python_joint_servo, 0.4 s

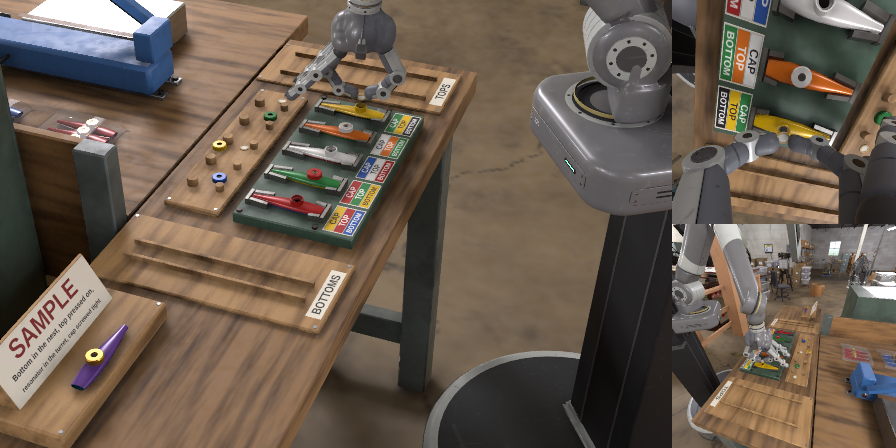R joints 21 32 -34 119 19 43 -65, 362 -356 43, 1 -1 -100, 94 -35 2, 10, tips 0 -18 158, 30 123 159, 0 15 160, -30 117 164. Torso joints 793. Base. Camera 790 1213 976, -19 -78 -60, -97 23 1
arm.servo_j([0.362, 0.552, -0.593, 2.081, 0.328, 0.743, -1.142])
arm.gripper.move(0.010)
arm.move_thumb(0.000, -0.018, 0.158)
arm.move_index(0.030, 0.123, 0.159)
arm.move_middle(0.000, 0.015, 0.160)
arm.move_ring(-0.030, 0.117, 0.164)
torso.move(0.793)
base.move(0.000, 0.000, 0.000)

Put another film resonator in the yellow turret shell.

arm.servo_j([0.384, 0.579, -0.567, 2.082, 0.364, 0.710, -1.154])
arm.gripper.move(0.007)
arm.move_thumb(0.000, -0.017, 0.157)
arm.move_middle(0.000, 0.013, 0.159)
arm.move_ring(-0.030, 0.120, 0.161)
